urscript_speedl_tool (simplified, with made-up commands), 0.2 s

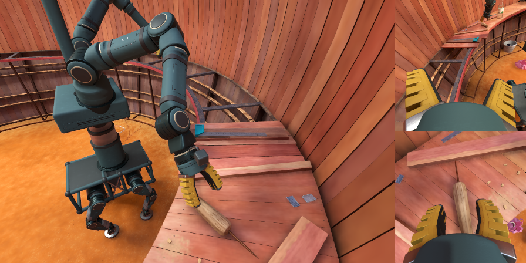R 21 396 292, 42 77 -48, -75 0 -66, 54. L -183 240 1222, 53 32 -78, -82 41 -39, 87. Camera 479, 0 57 82, 100 0 0

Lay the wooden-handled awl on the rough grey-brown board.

right: speedl(in_tool([0.002, 0.003, 0.082, 0.05, -0.02, -0.04]), a=5)
right: rq_move(101)
left: speedl(in_tool([0.000, 0.000, 0.000, 0.00, 0.00, 0.00]), a=5)
left: rq_move(1)
